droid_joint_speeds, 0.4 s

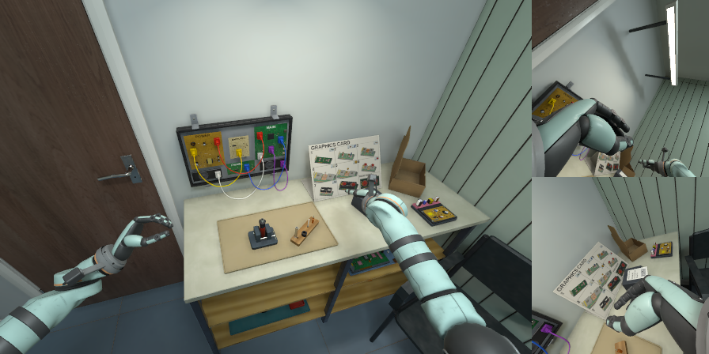R joints 36 19 -13 69 21 -50 129, 681 -219 272, 70 61 -38, 49 -79 -37, 6, tips 12 26 104, 13 53 105, 5 37 62. L joints -5 52 -12 101 -16 49 117, 398 262 375, 10 -99 10, -92 -13 -38, 7, tips 13 -30 105, 18 -49 106, 3 -49 106. Torso joints 373. Camera 91 9 787, 78 7 -63, 9 -100 0

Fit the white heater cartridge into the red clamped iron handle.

[0.73, -0.31, -0.44, -0.50, 0.27, -1.47, 0.57, 0.92, 0.000, 0.000, 0.000, 0.000, 0.000, 0.000, 0.000, 0.000, 0.000, 0.00, 0.00, 0.00, 0.00, 0.00, 0.00, 0.00, 0.92, 0.000, 0.000, 0.000, 0.000, 0.000, 0.000, 0.000, 0.000, 0.000, 0.002]
